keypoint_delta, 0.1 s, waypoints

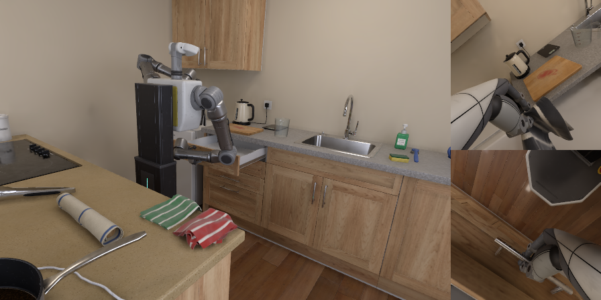R -145 602 1840, 61 10 79, -6 99 -8, 0, tips 19 50 132, 26 58 136, 6 50 132, -12 53 132. L -180 237 2137, 0 100 0, -61 0 -79, 0, tips 17 -42 133, 25 -57 135, 6 -57 135, -11 -52 132. Base. Camera 1400, 1 28 96, 100 -4 0

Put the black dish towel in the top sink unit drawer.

R496499496500503500499503500t503528485i496480490m500496497r500498499 L500500499500499501500499501t501489496i498506498m500504498r500500500 B500500500
